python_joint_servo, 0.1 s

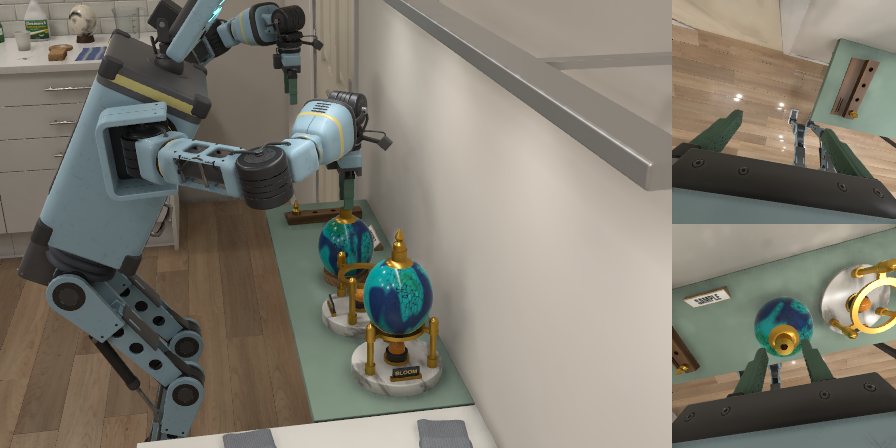R joints 121 53 -82 108 96 -101 55, 483 -271 995, -1 -1 -100, -1 -100 1, 46. L joints 141 63 -90 112 -72 105 -128, 435 319 1079, 0 0 -100, 0 -100 0, 110. Torso joints 397. Base. Camera 176 -1940 1694, 15 90 -41, 99 -17 -1
right.servo_j([2.114, 0.929, -1.426, 1.878, 1.672, -1.755, 0.967])
right.gripper.move(0.046)
left.servo_j([2.452, 1.094, -1.567, 1.959, -1.257, 1.830, -2.234])
left.gripper.move(0.110)
torso.move(0.397)
base.move(0.000, 0.000, 0.000)

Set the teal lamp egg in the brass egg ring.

right.servo_j([2.109, 0.932, -1.437, 1.882, 1.666, -1.741, 0.966])
left.servo_j([2.451, 1.094, -1.568, 1.959, -1.258, 1.829, -2.234])
